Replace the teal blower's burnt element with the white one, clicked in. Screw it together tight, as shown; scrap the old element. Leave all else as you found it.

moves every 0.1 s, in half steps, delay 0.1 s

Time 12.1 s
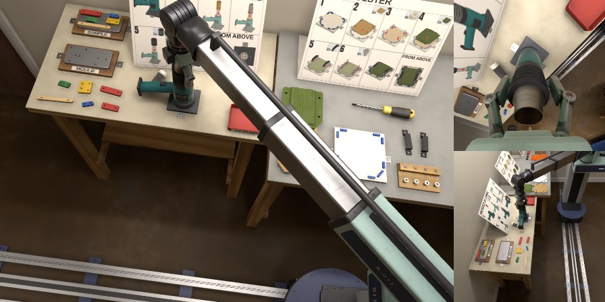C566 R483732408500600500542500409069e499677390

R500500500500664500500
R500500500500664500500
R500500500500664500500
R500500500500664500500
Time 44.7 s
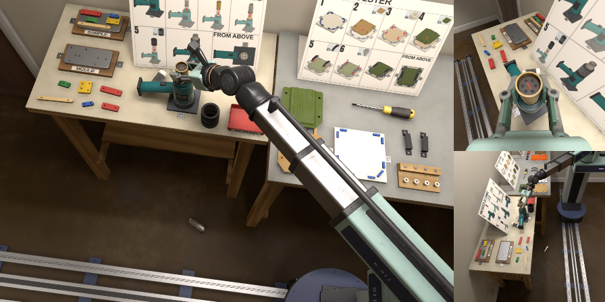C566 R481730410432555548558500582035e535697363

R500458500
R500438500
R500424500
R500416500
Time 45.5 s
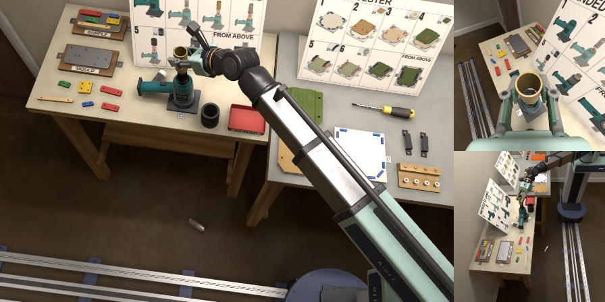C566 R481712410432556548558500582035e535681363

R553458518
R575494525
R585540528500502500500
R583578528
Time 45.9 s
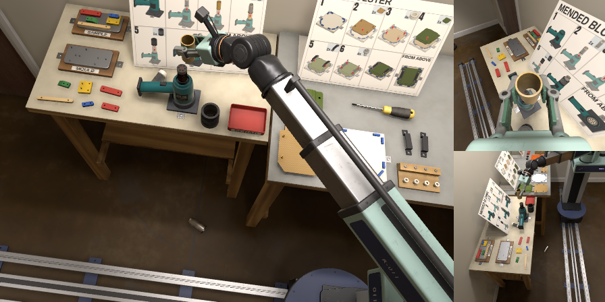C566 R488704412432556548558500582035e541674364

R575604525
R564618521500502500500
R557628518
R549632515500502500500
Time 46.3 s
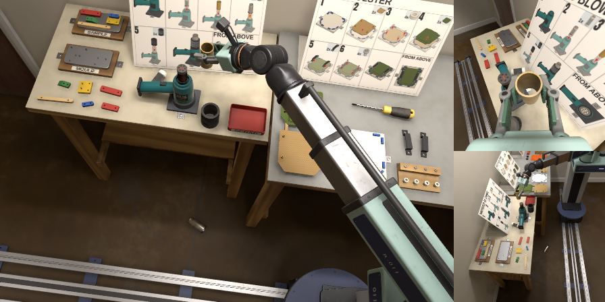C566 R500718416432555549558500581035e552687367

R540634512
R534632509500502500500
R523618507
R515592504
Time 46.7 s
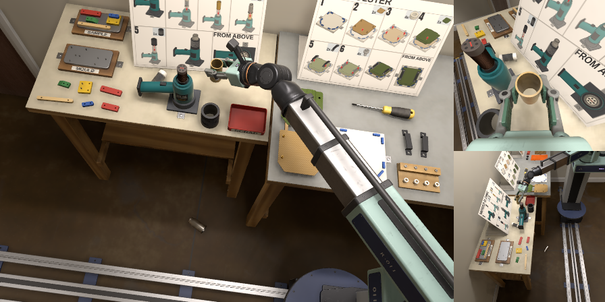C566 R507739418432555549559500581035e558705369

R509562503
hold
R502514500
hold
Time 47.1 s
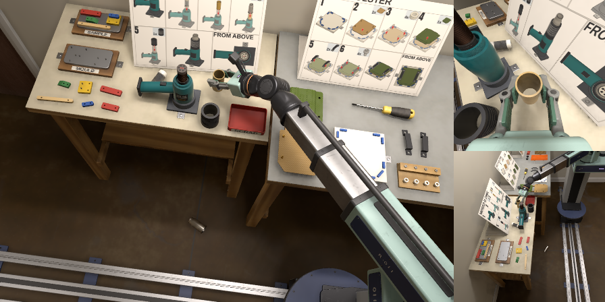C566 R509751419433555550559500580035e559715369

hold
hold
R500508500
R500520500
R500532500502500500500
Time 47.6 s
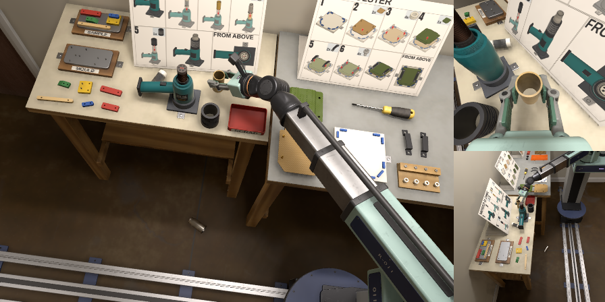C566 R509752419433555550559500580035e559716369

R500540500
R500536500502500502500
R500528500
hold
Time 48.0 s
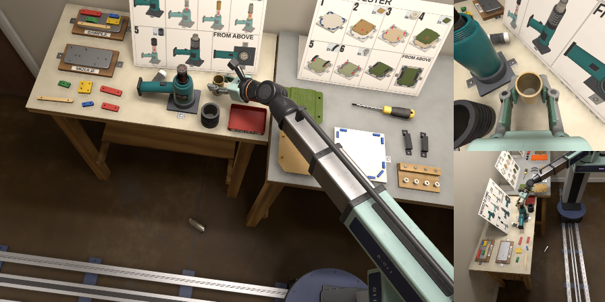C566 R509758419433554550559500580035e559721369

hold
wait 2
R500502498500500500517
hold
hold
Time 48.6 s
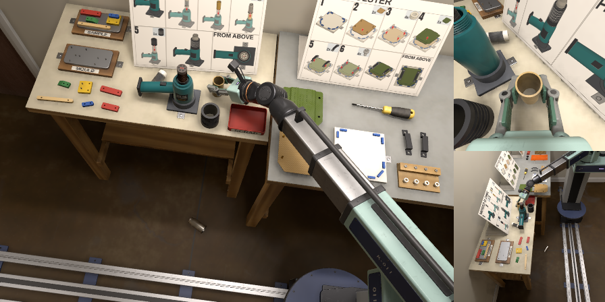C566 R509759419432554550559500580035e559723369

R500500500
hold
hold
R502498500
R511490492
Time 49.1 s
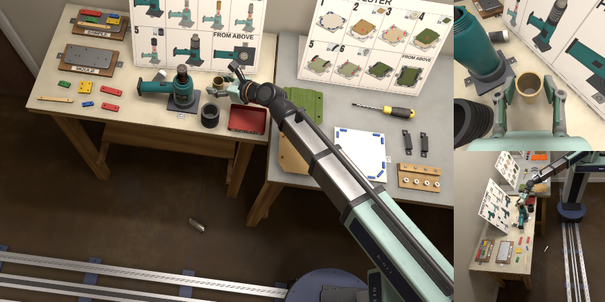C566 R509759419432554550559500580052e559723369

R522478483
R526448470
R518418461500498500500
R492392459500486498500
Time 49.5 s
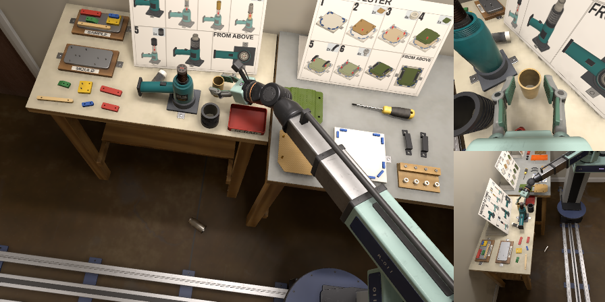C566 R512755416432554550559500580052e562720367

R462380461500468498500
R428382468500446498500
R407394473498430498500
R392424482498428500500
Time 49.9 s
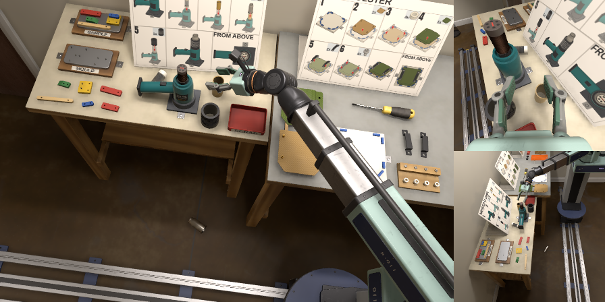C566 R506736410425555537544499590052e561705365

R389458488498436500500
R402494494500456500500
R423514499
R450518501
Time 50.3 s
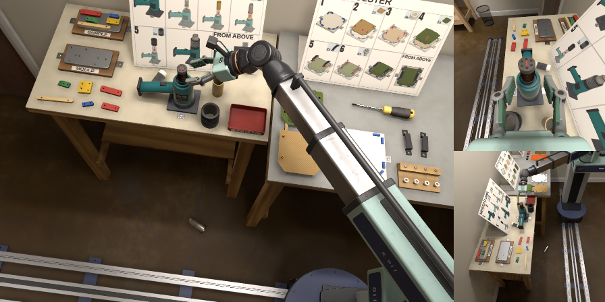C566 R490730408418556512514500599052e550697379

R472514502
hold
hold
hold
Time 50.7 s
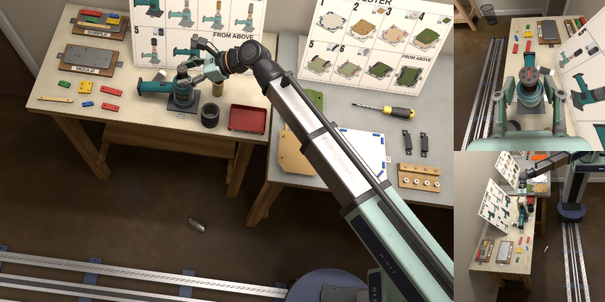C566 R485732408417556510511500599052e545699381

hold
R500500500500500500460
R500500500500500500460
R500500500500500500460
hold
R500500500500500500460
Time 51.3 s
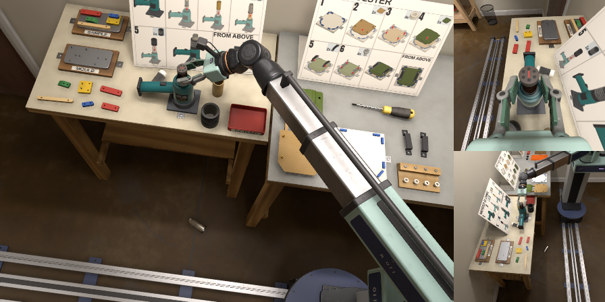C566 R485732408417556510511500599030e544699381

hold
R500492500
R500476500
R500452500
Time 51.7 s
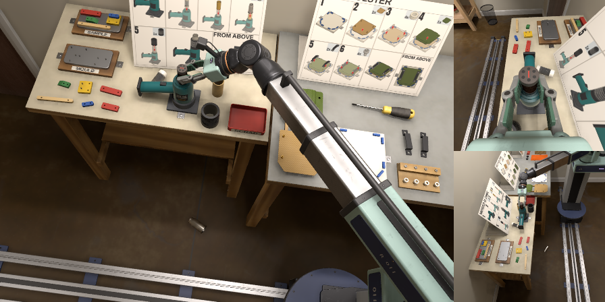C566 R485731408417556510511500599028e544698381

R502432500
R513416494512500496500
R534408487531498491500
R558414479554494480500
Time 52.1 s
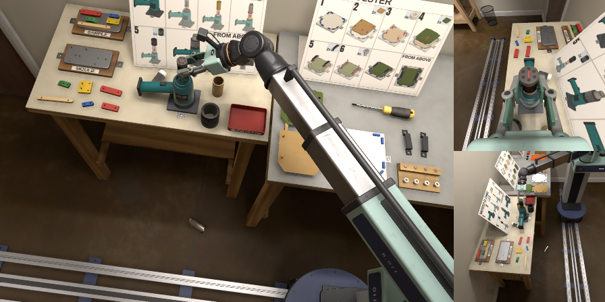C566 R486721408418556511511497599028e545691381

R573434473572492469500
R581460472581488458500
R583484471583486449500
R585506471578484442500
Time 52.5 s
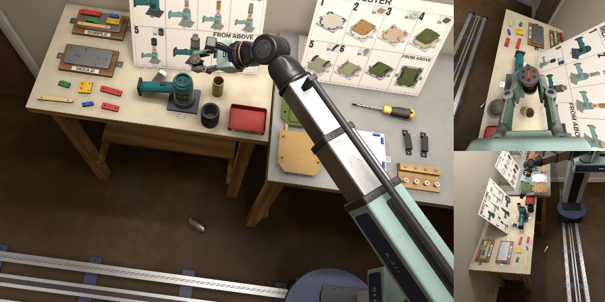C566 R497711404427562530502459591028e551679368

R585522471573482434500
R583538471566478429500
R581550472559476422500
R577560472550474418500
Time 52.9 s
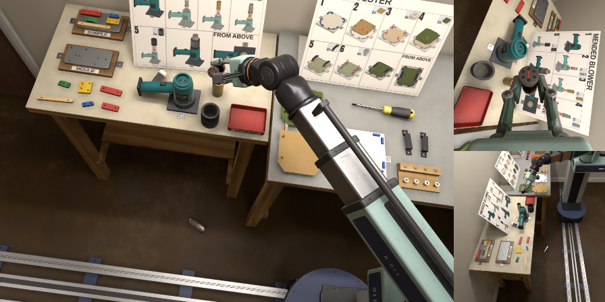C566 R510715399446568549474431567028e554677352

R573568475544472413500
R569574475533468410500
R563582476523466408500
R562586479512464407500
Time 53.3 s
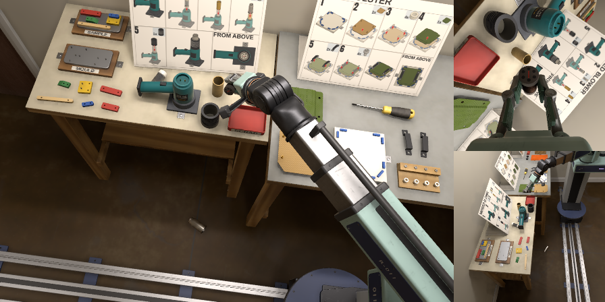C566 R523727395475576560428443541028e552685341

R557592477502460407500
R554600480495460414500
R548612481489464425500
R538608484488472445500
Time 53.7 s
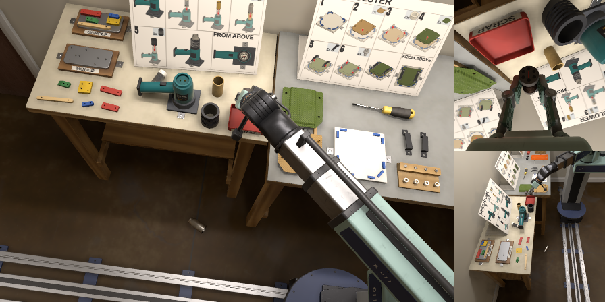C566 R531740392497581558405480524028e548692339

R527594488491484465500
R515564494
R506536497497498494500
hold
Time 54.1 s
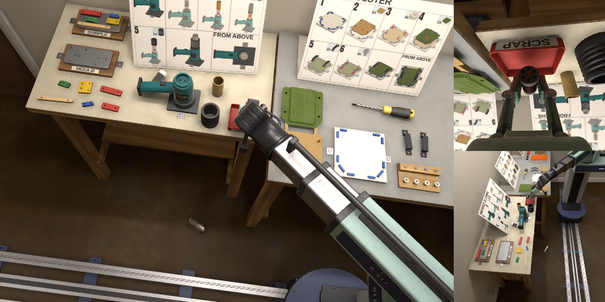C566 R535754390508583555401500515028e546704340

hold
hold
hold
R500512498
R500524498
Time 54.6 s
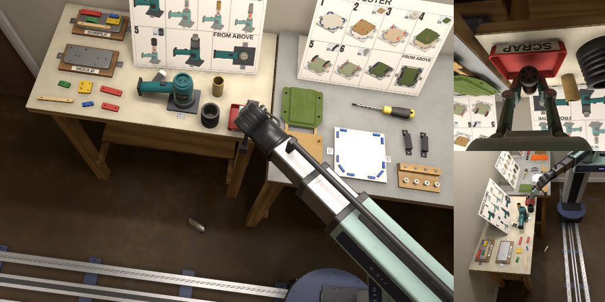C566 R535756390508583554401500515028e546705340

R500538498
R500544498498500500500
R500538498
R500528500
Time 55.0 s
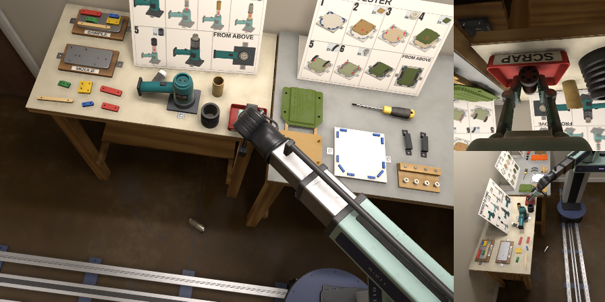C566 R535762390508584554401500515028e546710340

R500516500
hold
hold
R500502500500500500512
hold
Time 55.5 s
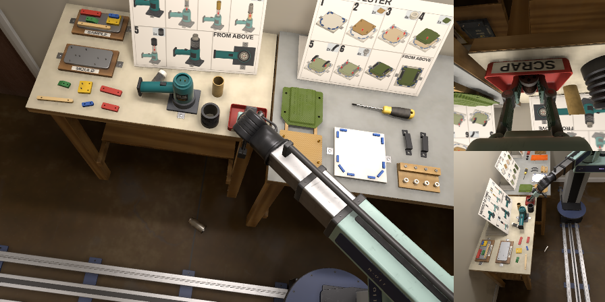C566 R535764390508584554401500515028e546712340

hold
hold
R500498498
R499486490
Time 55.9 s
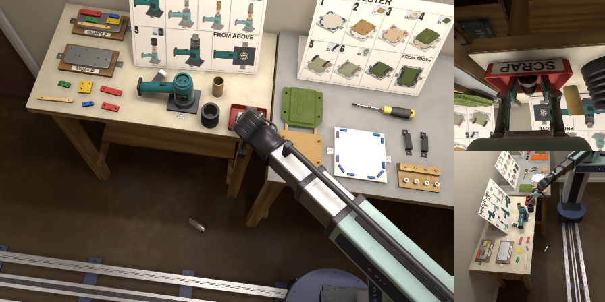C566 R535764390508584554401500515040e546712340

R495470482
R482438474
R468410474
R446392488
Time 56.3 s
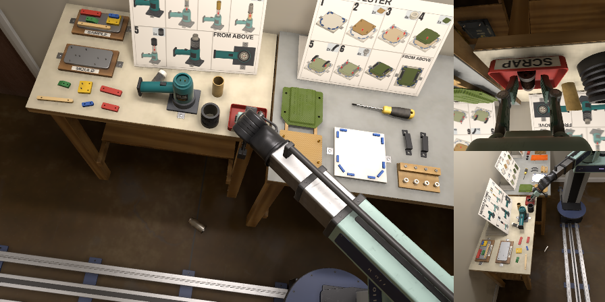C566 R534760388508584554401500515040e545709338

R428388507496500501500
R411396529490504501500
R400408545484508502500
R391422557476514504500
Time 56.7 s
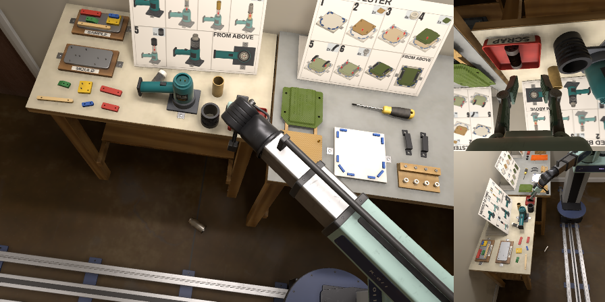C566 R524743387508585553401500516040e537694339

R388436565471516506500
R386450574469518507500
R384462578467518509500
R383476582467520509500
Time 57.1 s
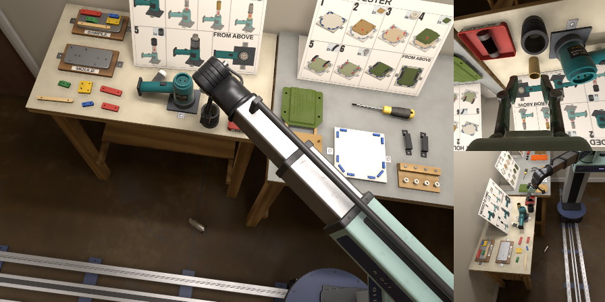C566 R507732397510591539403500523040e519681356

R381490585467520511500
R384506586467520511500
R384520586468518513500
R389536585468518513500
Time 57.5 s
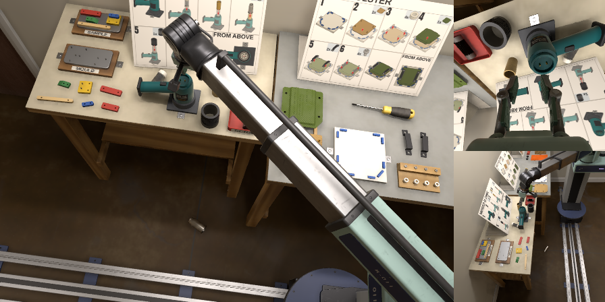C566 R488729410508597521406500534040e501676380

R393554583468518515500
R404574575472518514500
R419590567476516514500
R442592547481512511500
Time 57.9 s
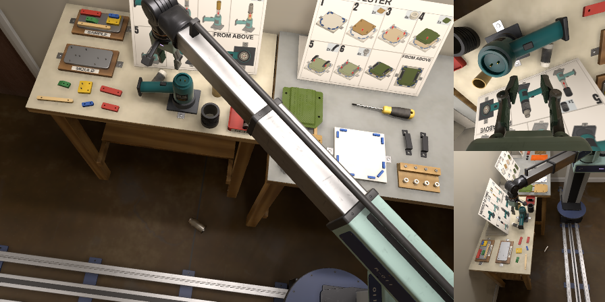C566 R471737423502600503410500543040e486681403

R464584530
R482560515
R493538505
R496518503
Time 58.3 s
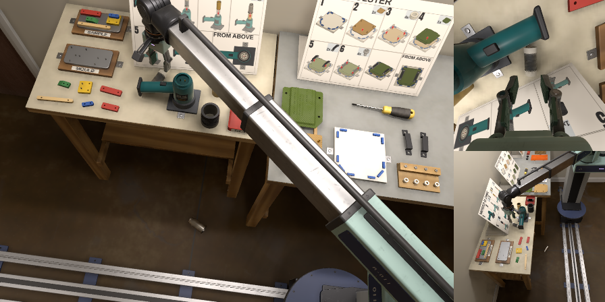C566 R464750430498600495412500548040e481693413

hold
hold
hold
hold
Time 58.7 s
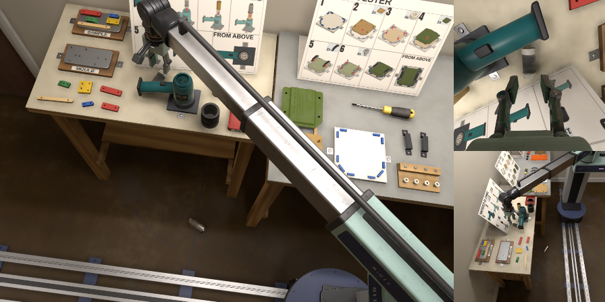C566 R463752430497600495412500548040e481695414

R495512491
R489528479500502500500
R486548472
R483560470500504500500
R489562479
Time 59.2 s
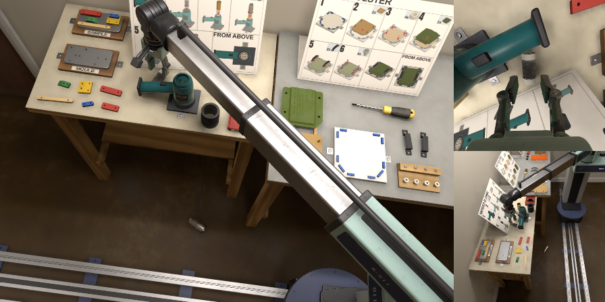C566 R462756428497600495412500548040e480698411

R494554489
R499540496
R500524498
hold
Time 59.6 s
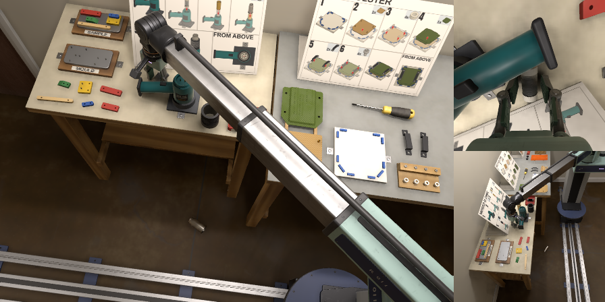C566 R461765425497600495413500550040e479706409

hold
hold
R500500500500500500460
hold
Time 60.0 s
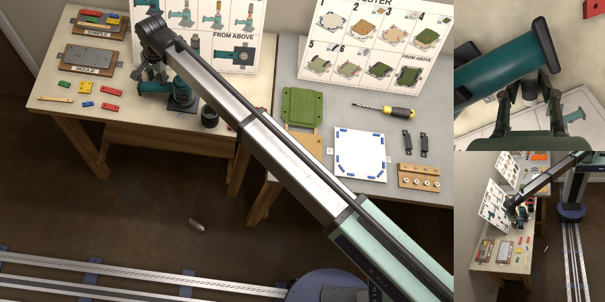C566 R460766425497600495413500550038e479707409

hold
hold
R500498500
R500486500
R500468500
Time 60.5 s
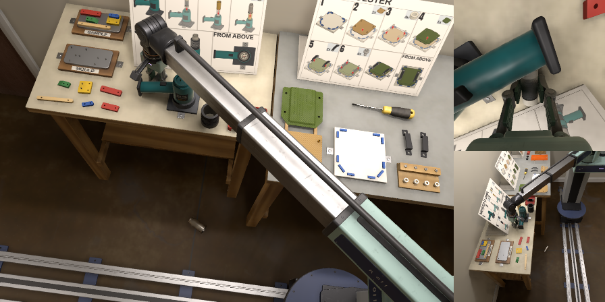C566 R460766425497600495413500550028e479707409

R500444500
R502424500506504497500
R506406499523518492500
R510394499543532490500
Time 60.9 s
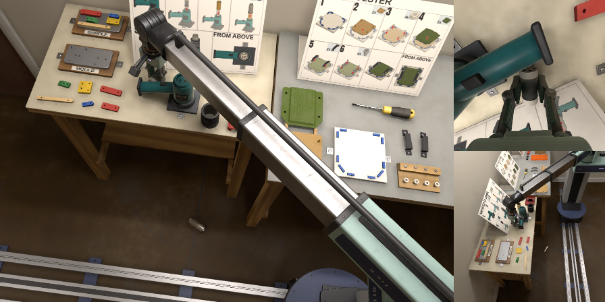C566 R460759425497600496413500550028e479701409

R512390496563546499500
R516396496575550513500
R518402495576550537500
R519408491571544558500
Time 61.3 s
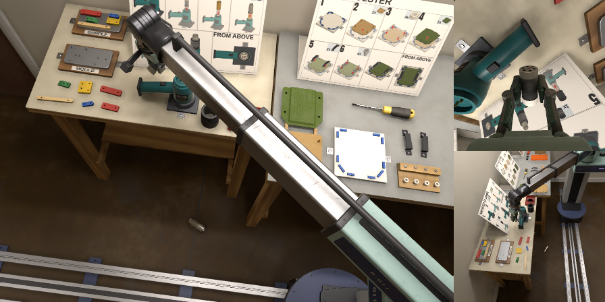C566 R462743425501597523425485565028e479687394

R521412489558536578500
R522418485546528590500
R526424482529520601500
R527430480516512605500
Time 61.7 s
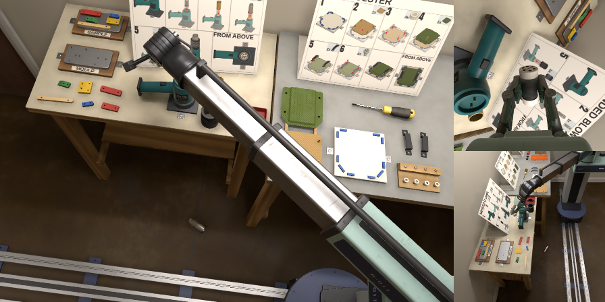C566 R465729423478580557454441566028e495684373

R529440479503504601500
R527448478492498596500
R529456479485494587500
R530464481479490578500
